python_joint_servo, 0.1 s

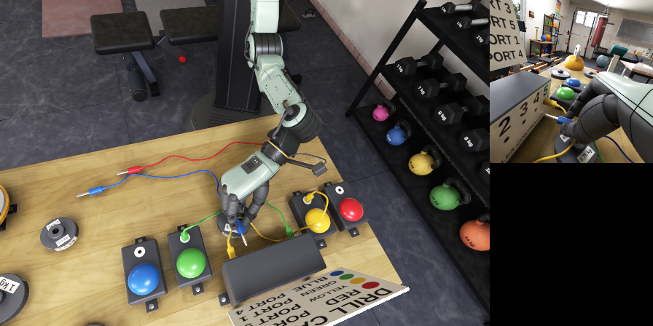R joints -16 32 78 -45 -74 82, 819 67 72, 48 0 -88, 46 -85 26, 1, tips 21 41 149, 21 69 150, 8 54 77, -13 51 69. Torso joints 568. Base. Camera 1031 34 679, -52 4 -85, -12 99 12
arm.servo_j([-0.283, 0.554, 1.354, -0.786, -1.284, 1.433])
arm.gripper.move(0.001)
arm.move_thumb(0.021, 0.041, 0.149)
arm.move_index(0.021, 0.069, 0.150)
arm.move_middle(0.008, 0.054, 0.077)
arm.move_ring(-0.013, 0.051, 0.069)
torso.move(0.568)
base.move(0.000, 0.000, 0.000)

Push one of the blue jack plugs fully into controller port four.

arm.servo_j([-0.291, 0.575, 1.315, -0.804, -1.287, 1.479])
arm.gripper.move(0.000)
arm.move_thumb(0.022, 0.046, 0.148)
arm.move_index(0.022, 0.064, 0.149)
arm.move_middle(0.008, 0.053, 0.079)
arm.move_ring(-0.013, 0.050, 0.070)
